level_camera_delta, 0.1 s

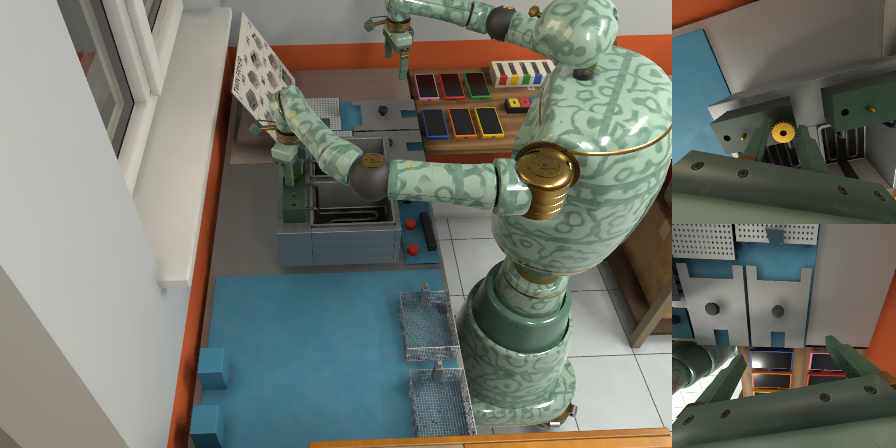R 169 1034 1559, 0 100 0, -30 0 95, 110. L -113 1018 1062, 0 100 -1, 43 1 90, 36. Base. Camera 1226, -1 75 66, 100 1 0

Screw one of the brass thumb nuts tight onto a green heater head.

R500500500 L500499499501457500464 B500500500
